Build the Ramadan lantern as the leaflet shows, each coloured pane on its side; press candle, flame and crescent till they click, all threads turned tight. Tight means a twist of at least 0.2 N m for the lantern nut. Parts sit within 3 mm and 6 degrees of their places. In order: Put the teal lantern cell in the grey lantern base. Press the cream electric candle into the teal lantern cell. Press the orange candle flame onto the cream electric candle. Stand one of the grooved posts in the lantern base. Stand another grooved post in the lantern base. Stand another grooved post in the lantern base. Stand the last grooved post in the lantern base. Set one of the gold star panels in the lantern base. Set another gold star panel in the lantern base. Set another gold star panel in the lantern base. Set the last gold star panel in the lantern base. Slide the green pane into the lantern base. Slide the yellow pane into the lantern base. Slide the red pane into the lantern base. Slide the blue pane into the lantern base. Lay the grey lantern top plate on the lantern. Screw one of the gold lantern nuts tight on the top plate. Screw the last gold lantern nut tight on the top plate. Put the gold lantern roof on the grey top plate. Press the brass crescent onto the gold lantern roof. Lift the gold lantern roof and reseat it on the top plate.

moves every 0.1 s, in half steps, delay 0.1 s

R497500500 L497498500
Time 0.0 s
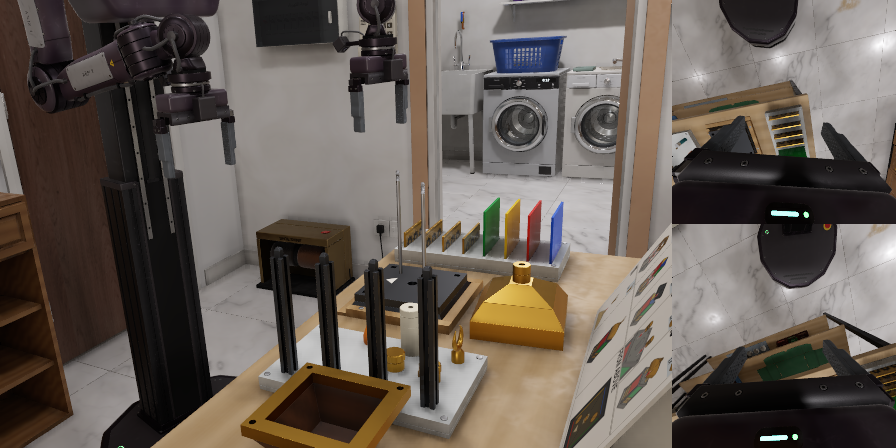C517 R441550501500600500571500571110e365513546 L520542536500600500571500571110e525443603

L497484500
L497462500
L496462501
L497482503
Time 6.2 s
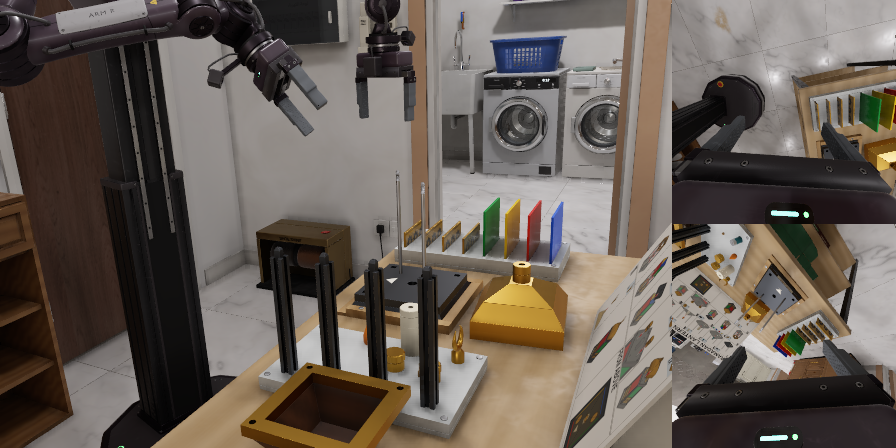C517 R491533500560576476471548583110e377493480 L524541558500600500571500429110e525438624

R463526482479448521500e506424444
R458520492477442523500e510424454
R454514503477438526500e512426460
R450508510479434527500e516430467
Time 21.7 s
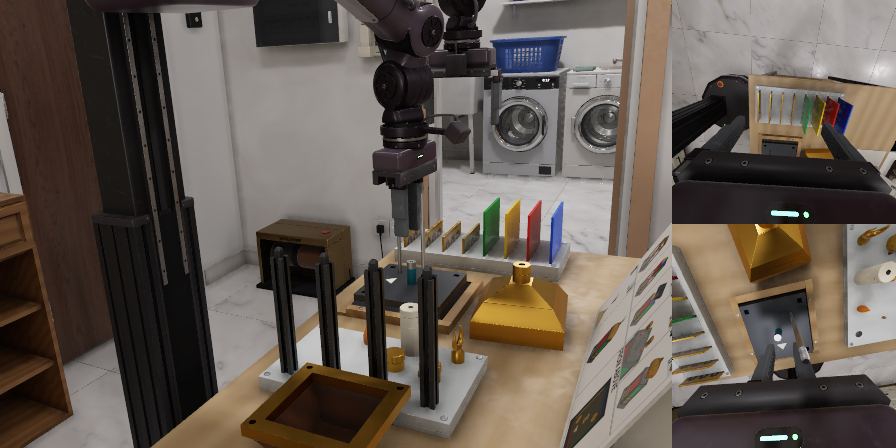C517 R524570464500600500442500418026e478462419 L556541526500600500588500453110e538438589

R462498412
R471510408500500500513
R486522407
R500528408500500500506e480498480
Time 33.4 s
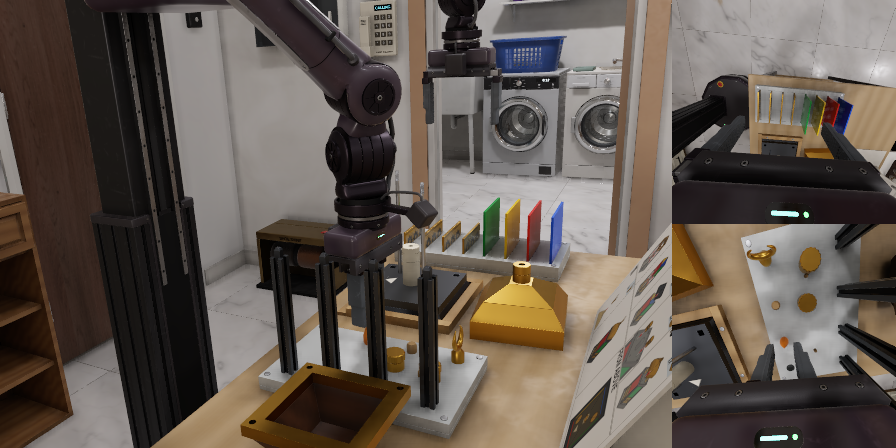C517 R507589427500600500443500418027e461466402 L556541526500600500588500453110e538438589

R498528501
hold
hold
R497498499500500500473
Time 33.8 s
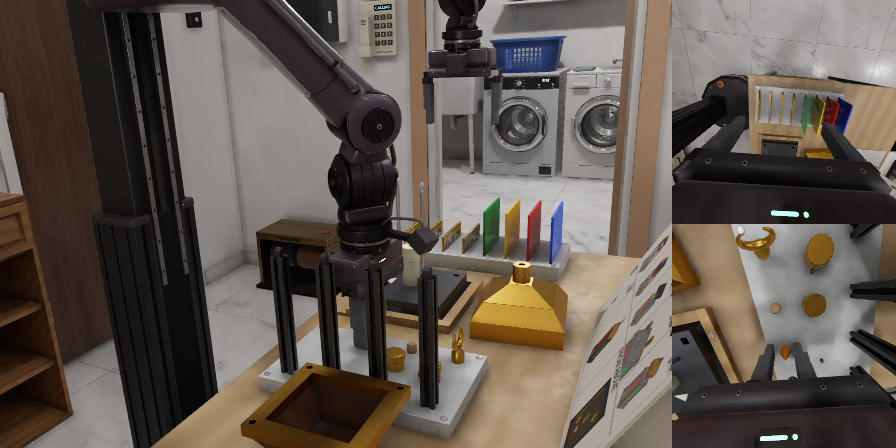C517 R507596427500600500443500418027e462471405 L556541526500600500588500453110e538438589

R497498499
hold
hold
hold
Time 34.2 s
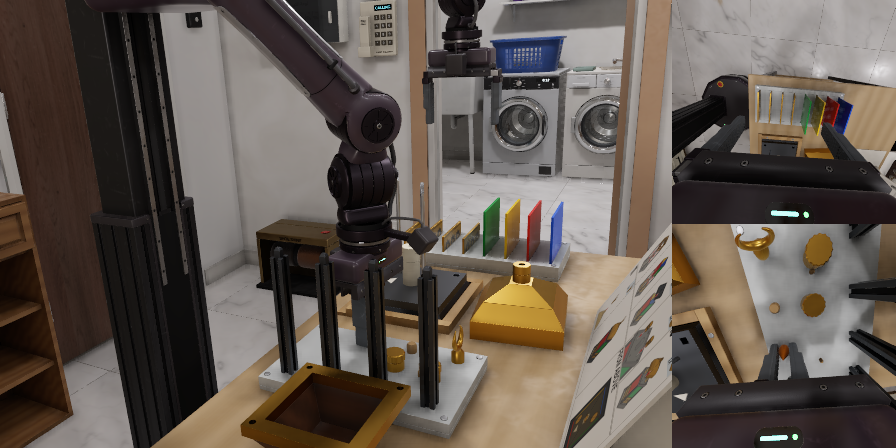C517 R507596427500600500443500418014e462470405 L556541526500600500588500453110e538438589

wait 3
R497482499
R497462499
R498438501
R499418503
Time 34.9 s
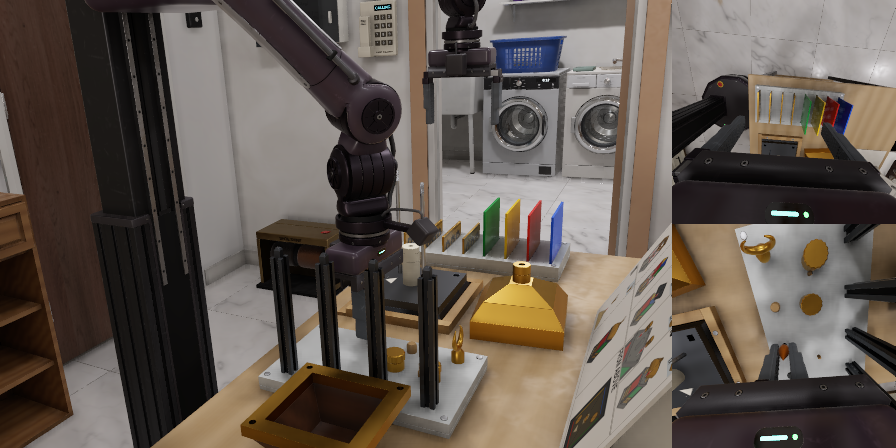C517 R507592427500600500443500418013e461468403 L556541526500600500588500453110e538438589

R503408512e498446477
R507410525e505450487
R515426548e520470506
R524450568e538490526
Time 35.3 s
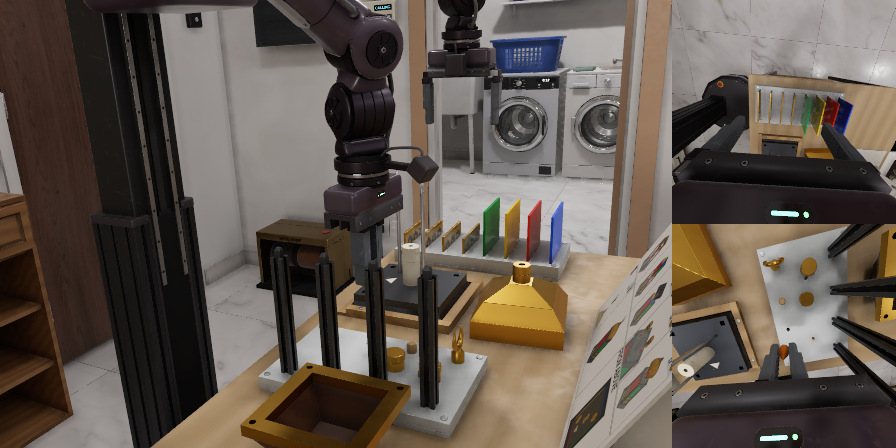C517 R508573430501600500443500418013e460457397 L556541526500600500588500453110e537438590

R533474586e553504544
R540490594e560512559
R543498595e559518568
R542502593e555520574
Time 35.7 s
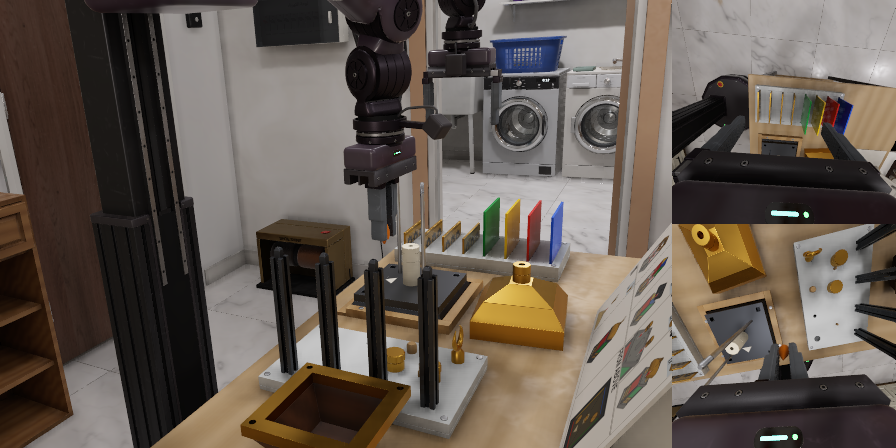C517 R516566448500600500443500418013e470456406 L556541526500600500588500453110e538438589

R535514583e546524571
R529526564e534526566
R517532538
R506528519
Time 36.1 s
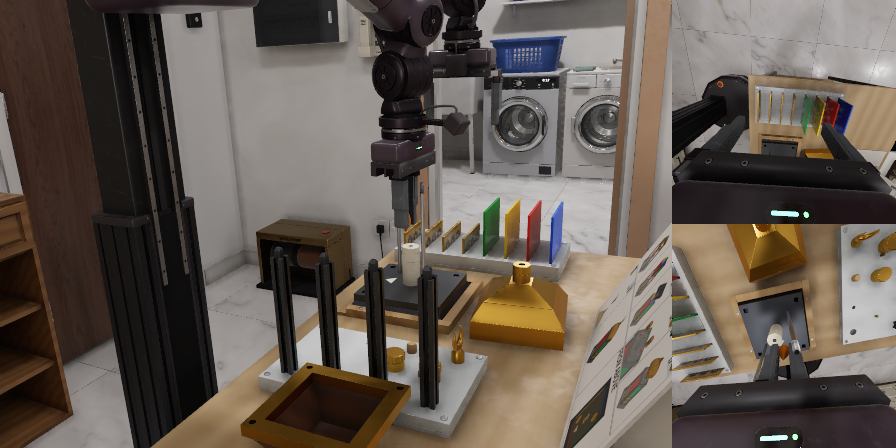C517 R524569466499600500443499418013e480461421 L556541526500600500588500453110e538438590

R500518504
hold
hold
hold
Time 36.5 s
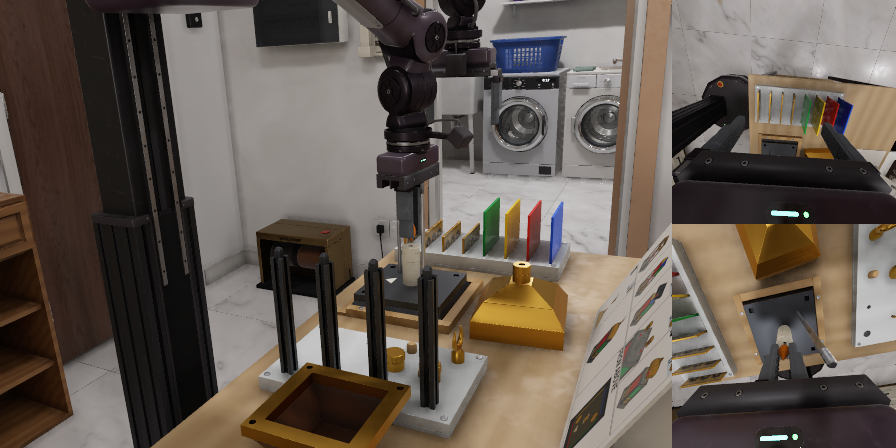C517 R526574468500600500443500418013e481464425 L556541526500600500588500453110e538438589

R498498501
hold
hold
R497502497
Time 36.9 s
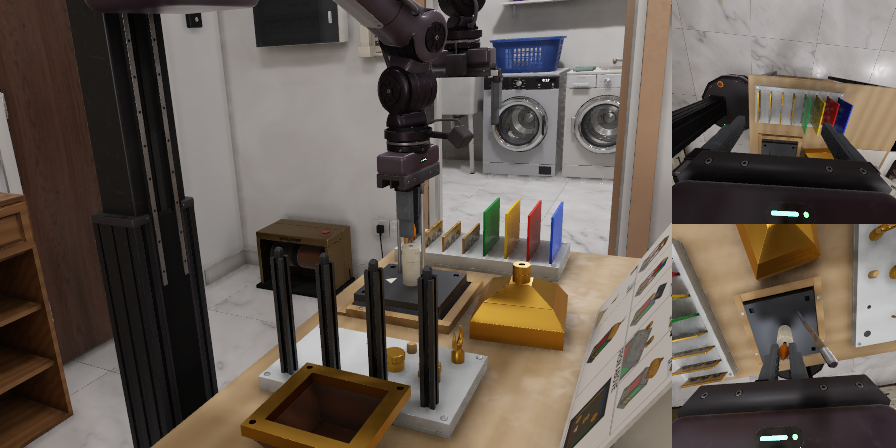C517 R526574469500600500443500418013e481464425 L556541526500600500588500453110e538438589

R497508497
R497514499
R496518500
R496512500
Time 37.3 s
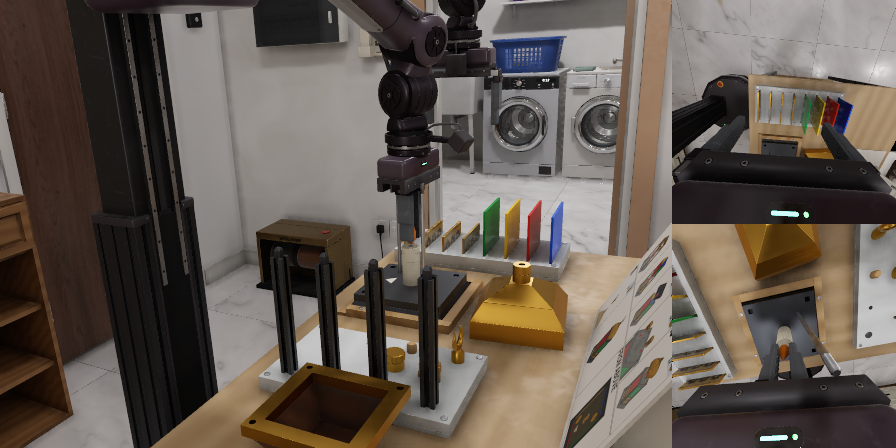C517 R526575468500600500443500418013e481465425 L556541526500600500588500453110e538438589

hold
hold
R498508501
R498516501
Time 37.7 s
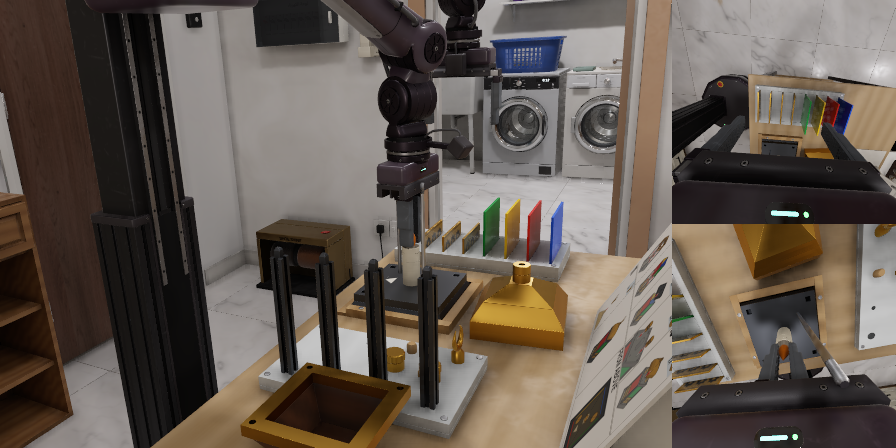C517 R526577468500600500443500418013e481466426 L556541526500600500588500453110e538438589

R497522499
R498528501
hold
R498530501
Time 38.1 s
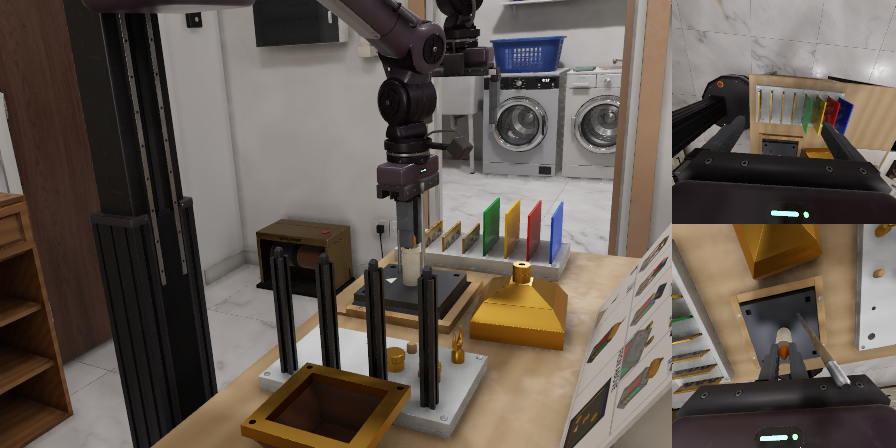C517 R526577468500600499443499418013e481467427 L555540526500600500588500453110e538438589

hold
hold
R498522501
R498516501
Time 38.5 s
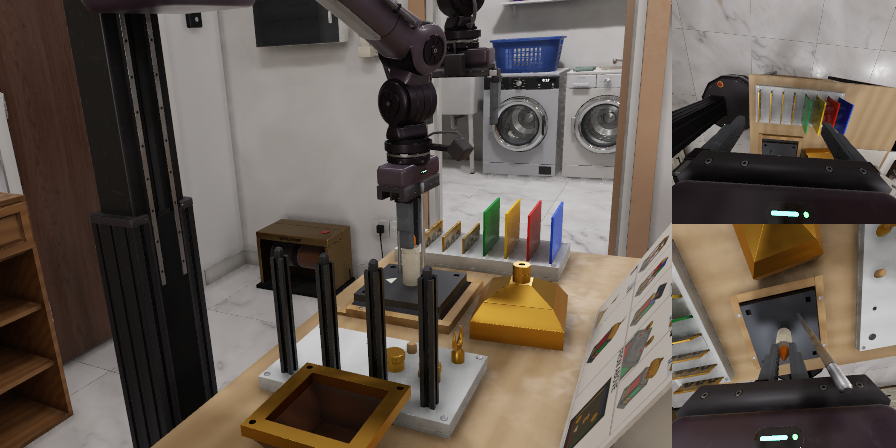C517 R526578468500600500443500418014e481467427 L556541526500600500588500453110e538438589

R498512501
R498506501
R498500501
R498496501
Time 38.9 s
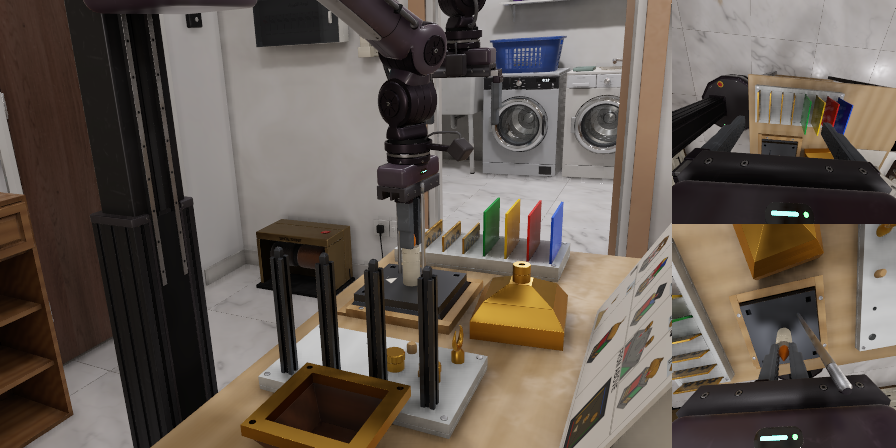C517 R526578468500600500443500418014e481467426 L556541526500600500588500453110e538438589

hold
hold
hold
hold
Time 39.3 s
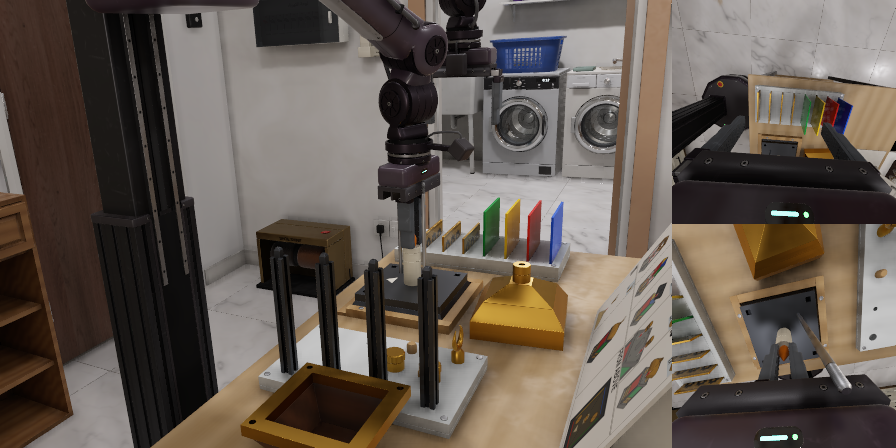C517 R526578468500600500443500418013e480467426 L556541526500600500588500453110e537438590

R496496500500500500514
hold
hold
hold
hold
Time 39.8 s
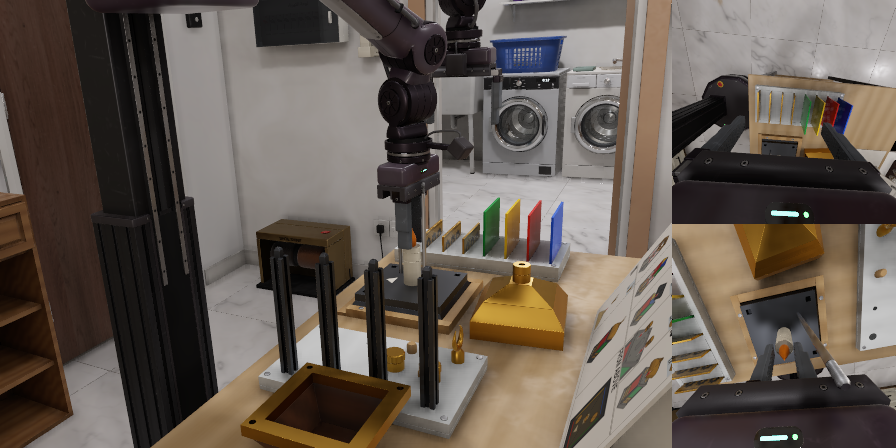C517 R526577468500600500443500418027e480467426 L556541526500600500588500453110e538438590

hold
R497496499
R497480499
R497460497
R494436492
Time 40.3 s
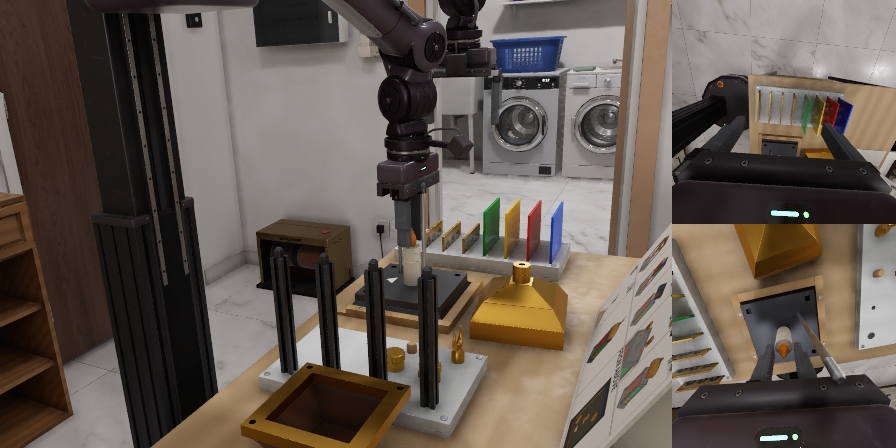C517 R526576468500600500443500418027e480466425 L556541526500600500588500453110e538438589

R488422483
R480426465
R469438446
R458458427e459462435
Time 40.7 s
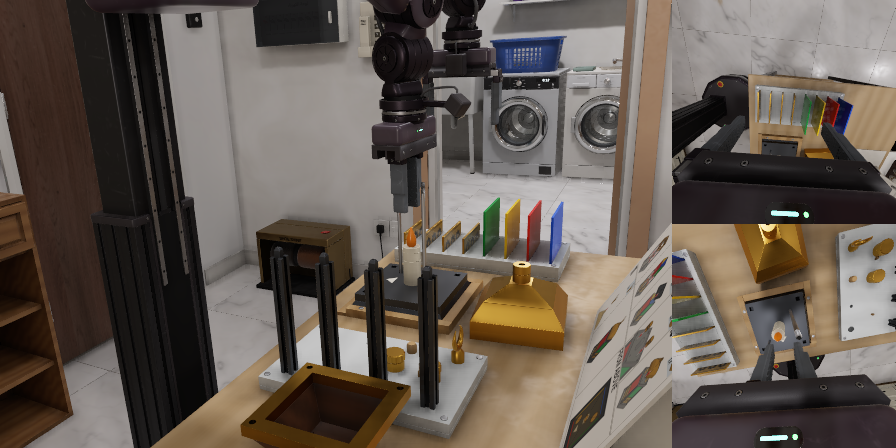C517 R523559463500600500443500418027e476455413 L556541526500600500588500453110e538438589

R449474416
R441484413500498500500
R437490414500496500503
R432494419501494502500
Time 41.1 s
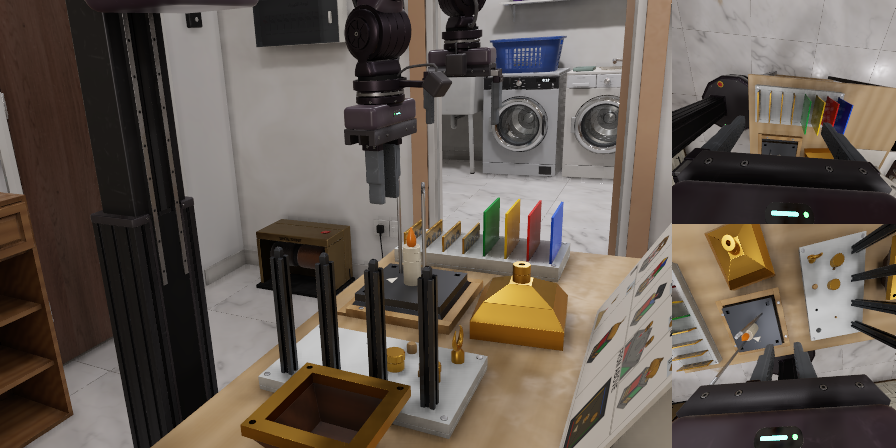C517 R514554447501600500443500418027e466450401 L556541526500600500588500453110e538438589

R428498423500492500505
R426500424500492500500
R426500424500492500500e419478462
R428500425500492500500e418482469
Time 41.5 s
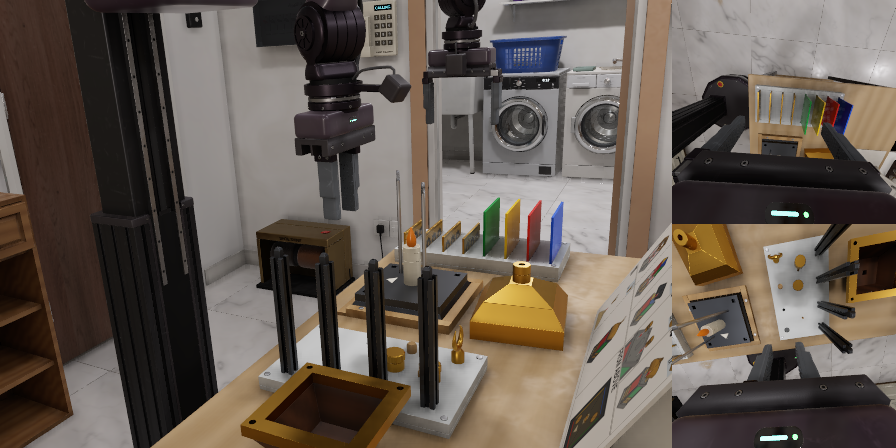C517 R496553427500600500448500414032e443446387 L556541526500600500588500453110e538438590

R431500430500494500500e419490477
R445500446500496500500
R464498464500496500500
R479500483
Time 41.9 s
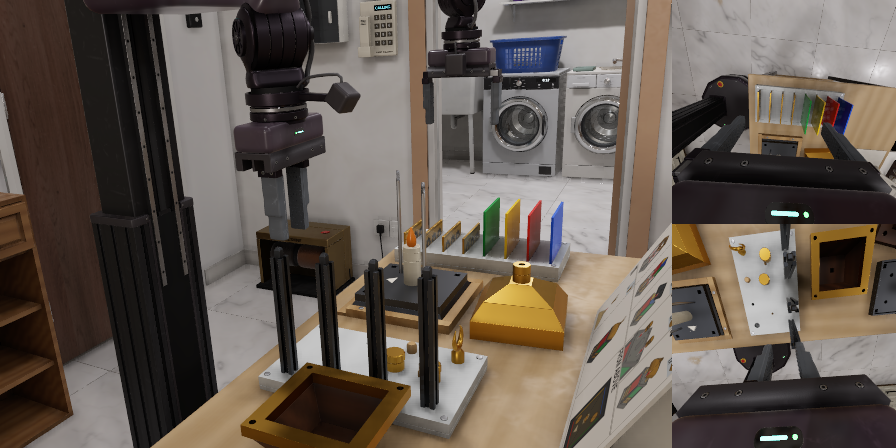C517 R484553415501600500452501412032e429444383 L556541526500600500588500453110e537439590

R493500494
R500498500498500501500
hold
R498498501
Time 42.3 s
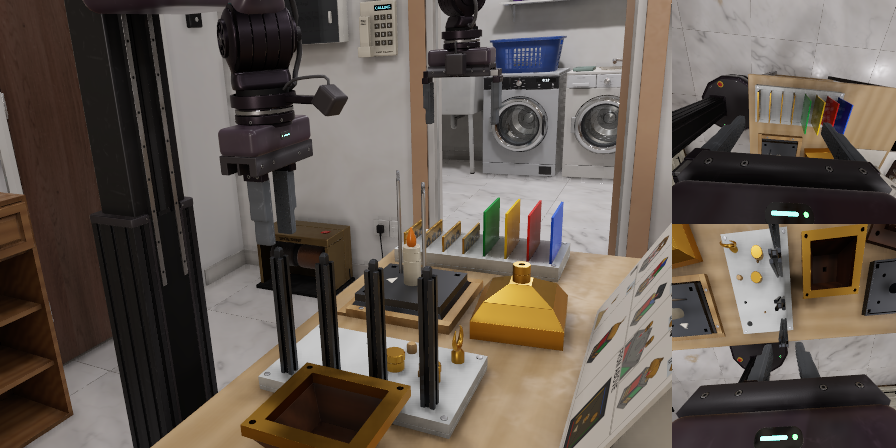C517 R482553412500600500453500412032e426444382 L556541526500600500588500453110e538438589

hold
hold
hold
R498524501
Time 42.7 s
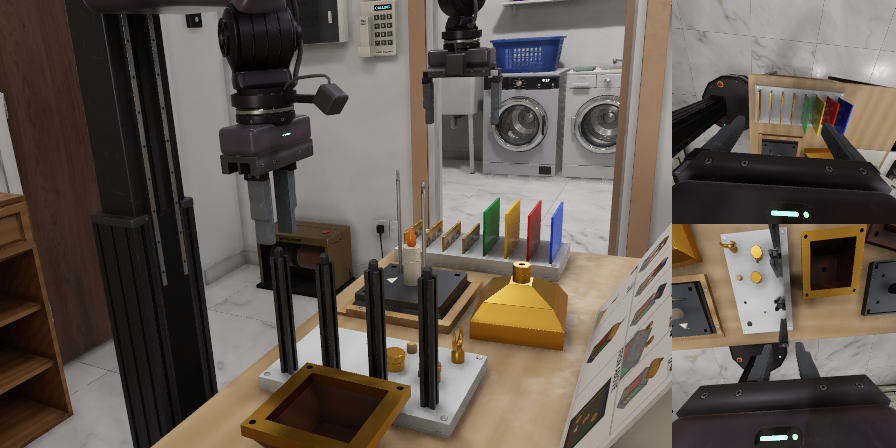C517 R482553412500600500453500412032e426443382 L556541526500600500588500453110e537438590

R499548503
R496558502
R498556501
R498556501
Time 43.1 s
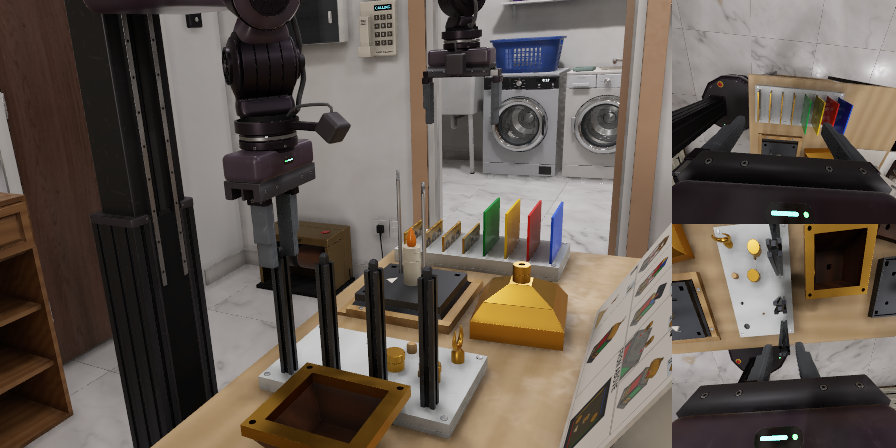C517 R482562412500600500453500412032e429447383 L556541526500600500588500453110e538438590

R496552502
R496530502
R498508501
hold
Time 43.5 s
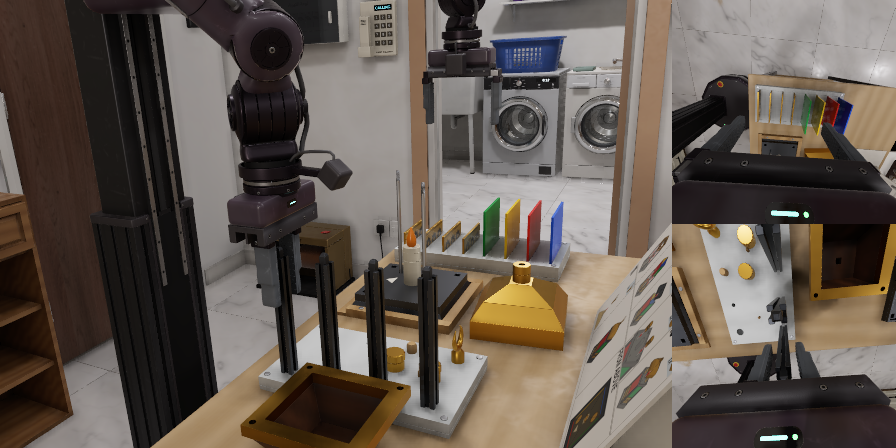C517 R482572412500600500453500412032e433453385 L556541526500600500588500453110e537438590

R498498501500500500468
hold
hold
hold
hold
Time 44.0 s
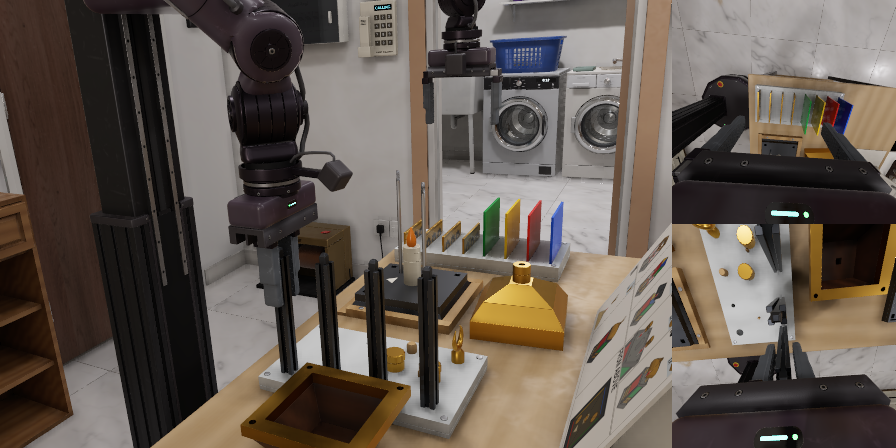C517 R482572412500600500453500412017e433453385 L556541526500600500588500453110e537438590

hold
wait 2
R498482501e504484498
R499464503e498476496
R502444510
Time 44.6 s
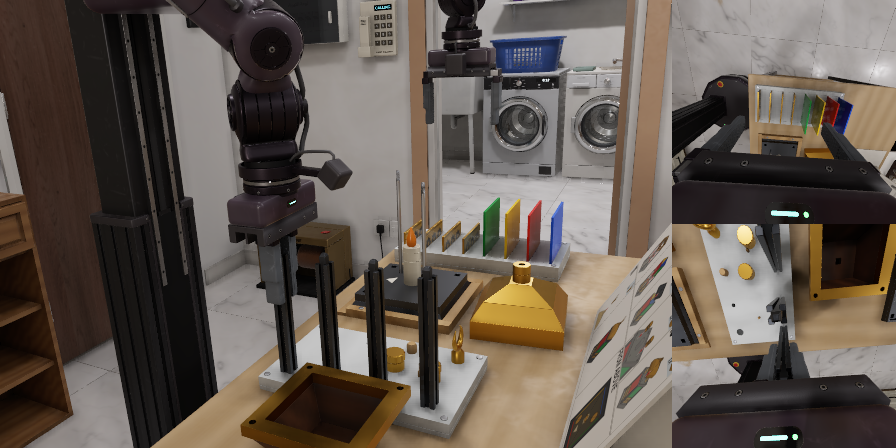C517 R482571412500600500453500412016e433451384 L556541526500600500588500453110e538438590

R505430522
R515436542
R524452562
R534472579
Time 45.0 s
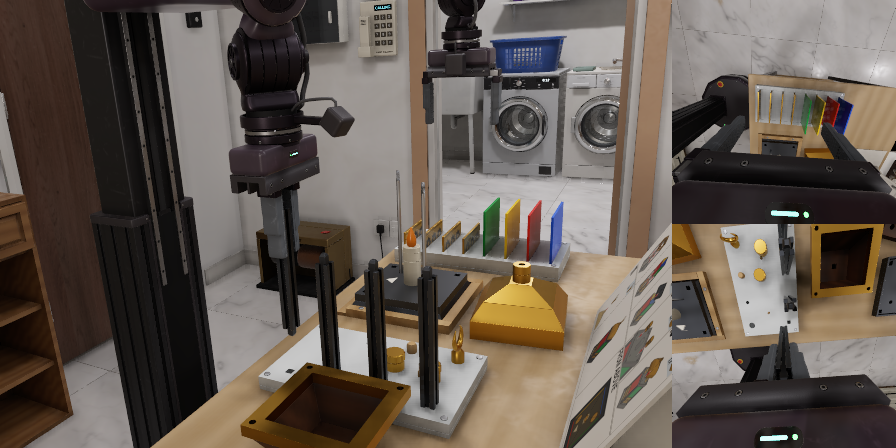C517 R484558417500600500453500412016e432446384 L556541526500600500588500453110e538438589

R539490590
R539498596e591512536
R539498596
R539498595
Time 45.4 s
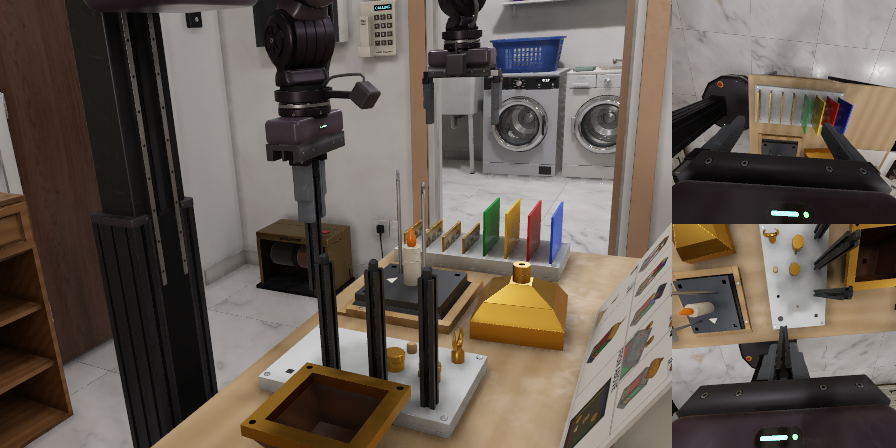C517 R492555436500600500453500412016e448448389 L556541526500600500588500453110e538438589

R537498595
R539498595
R540498592
R541498591
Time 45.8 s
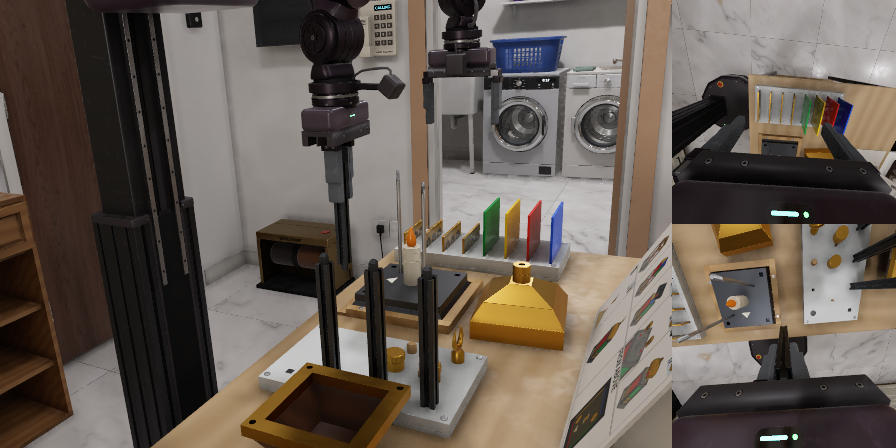C517 R501554457500600500453500412016e466452401 L556541526500600500588500453110e538438590

R543500590
R548502586e557508582
R551506578
R545520561
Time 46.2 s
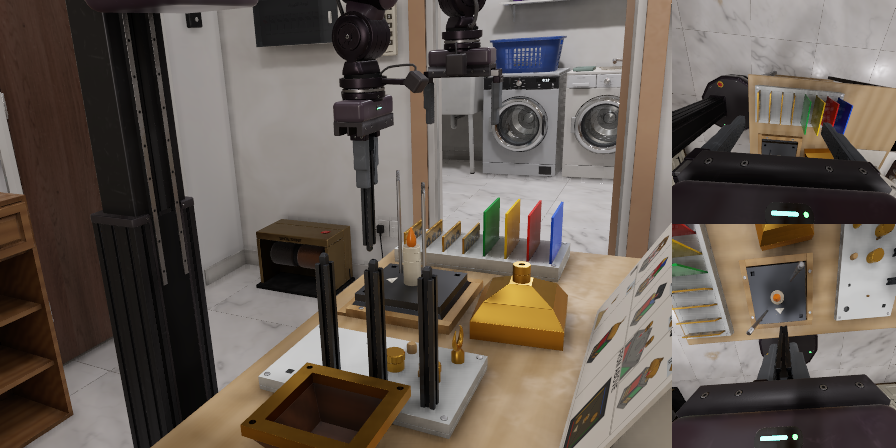C517 R512555477499600500453500412016e480456418 L556541526500600500588500453110e538438589

R534536542
R518540520
R504534505
R499520498
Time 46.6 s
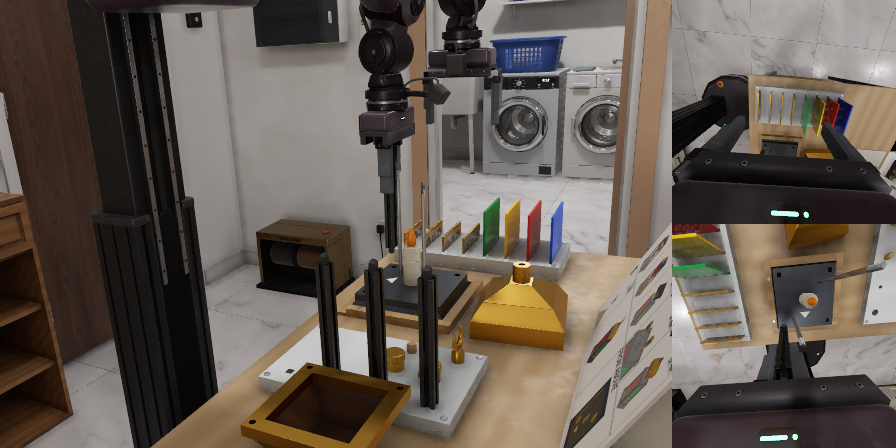C517 R520562487499600500453499412016e485460431 L556541526500600500588500453110e538438589

hold
hold
hold
R497504499
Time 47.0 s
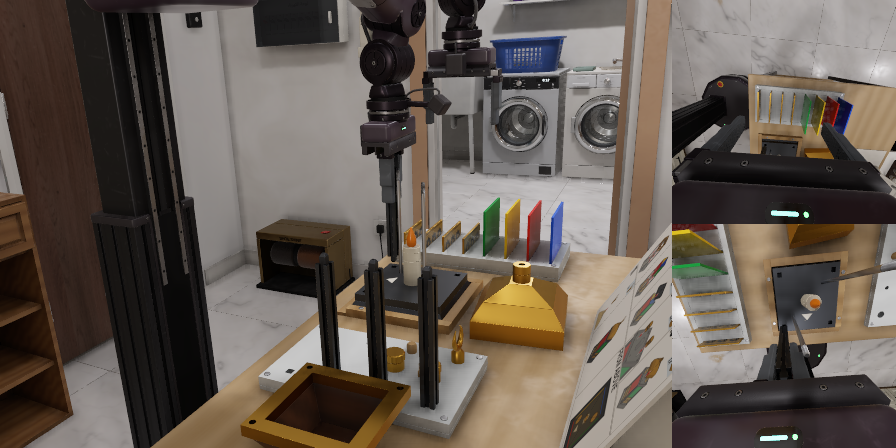C517 R520564487500600500453500412016e485462432 L556541526500600500588500453110e538438589

R497508497
R497512497
R497514497
R497516499
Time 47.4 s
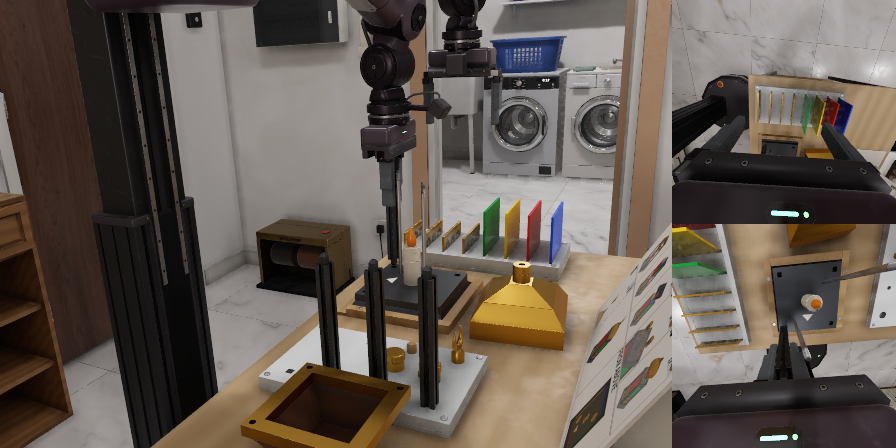C517 R521566487500600500453500412016e485463432 L556541526500600500588500453110e538438589

R497514499
hold
hold
R497500499
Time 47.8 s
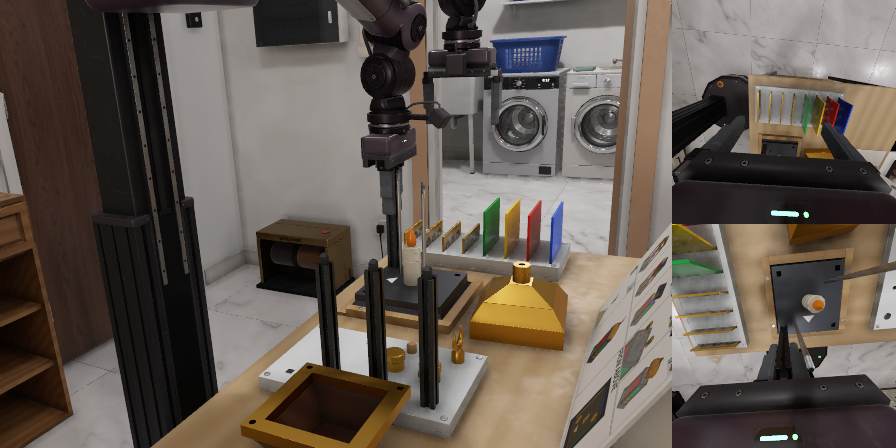C517 R520569487500600500453500412016e484464433 L556541526500600500588500453110e538438589

hold
R497500499499500498512
hold
hold
hold
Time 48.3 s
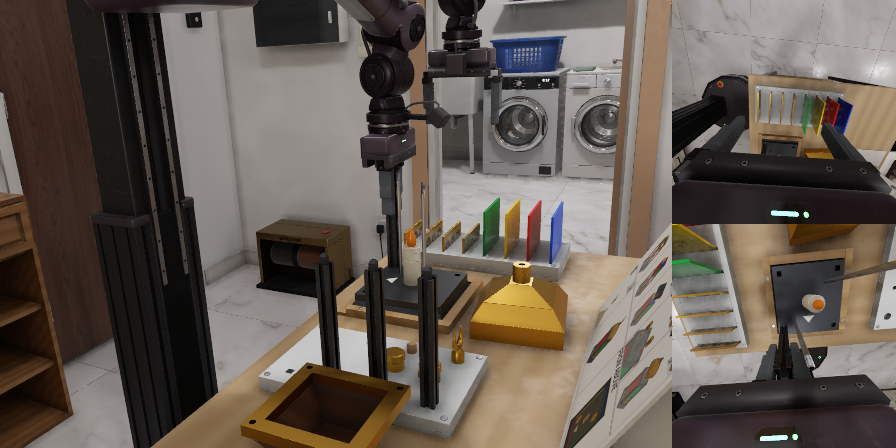C517 R520569487500600500453500412025e484464433 L556541526500600500588500453110e538438589

R496496500
R496480500
R497460499
R497434499
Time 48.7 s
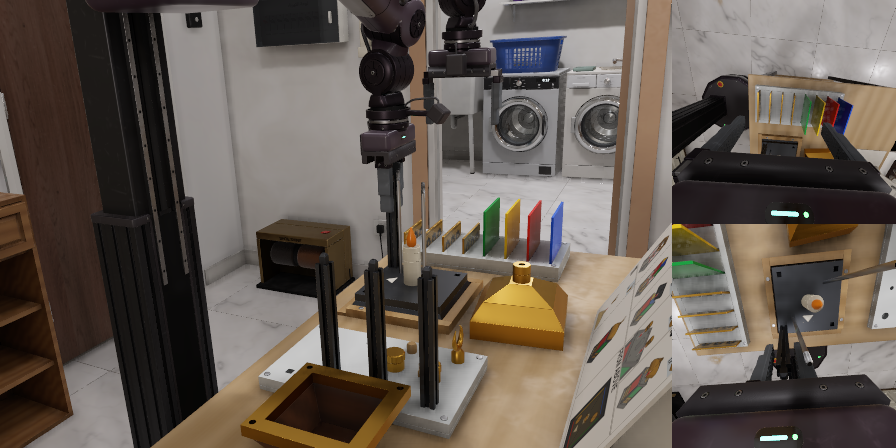C517 R520567487500600500453500412028e484463432 L556541526500600500588500453110e538438589

R497414493
R494418476
R489436457501500502503
R488462431
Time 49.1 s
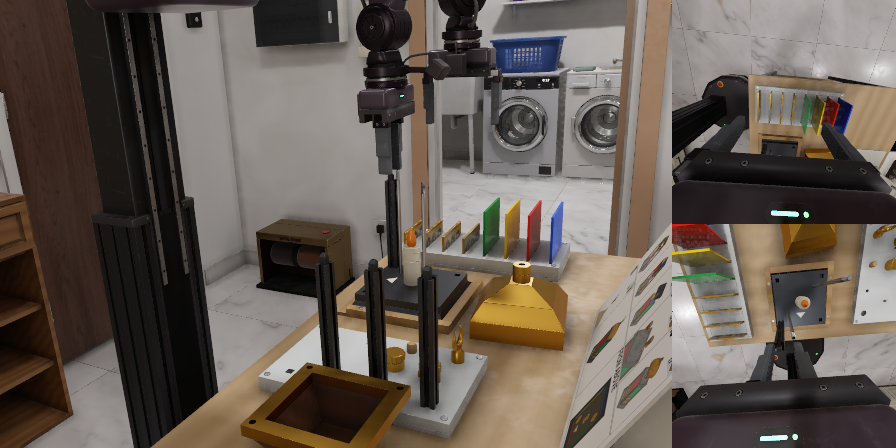C517 R520550484501600500453500412028e484455426 L556541526500600500588500453110e538438589

R485484410
R483500400e459480433
R482506398
R483508400
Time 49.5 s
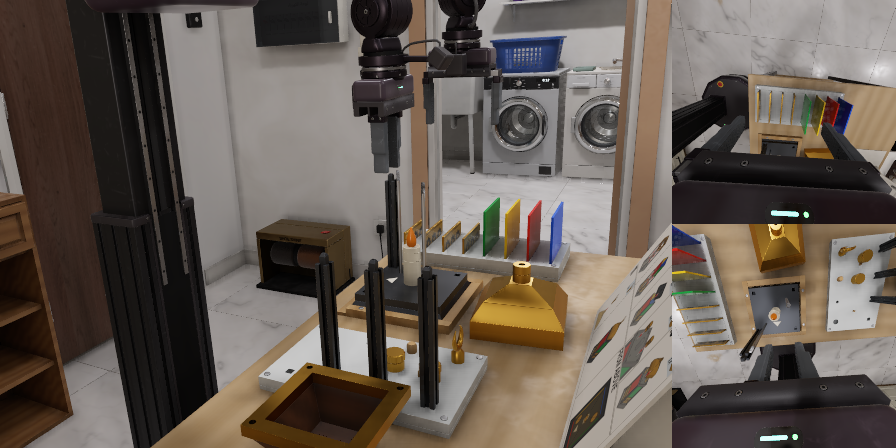C517 R517548461500600500453500412031e474449408 L556541526500600500588500453110e538438589

R483508400
R485508399
R484508397500500500503
R482510398
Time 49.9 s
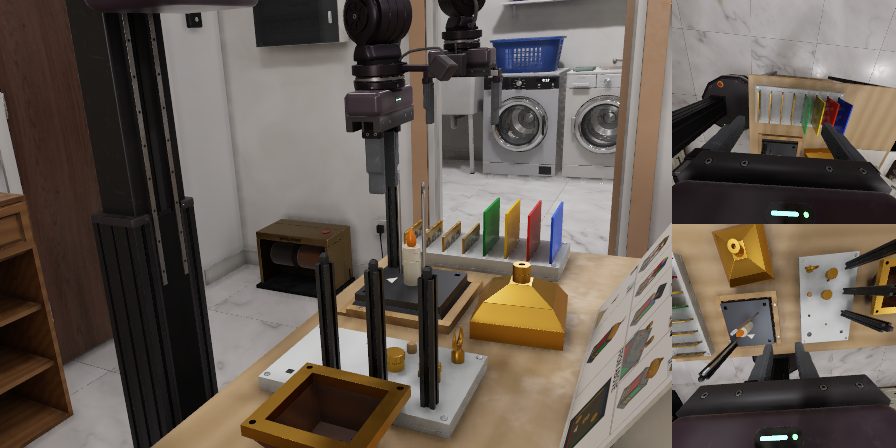C517 R514549442500600500453500412031e465448399 L556541526500600500588500453110e537438590

R482510398
R484508397
R484508397e461490478
R484508402e468490484
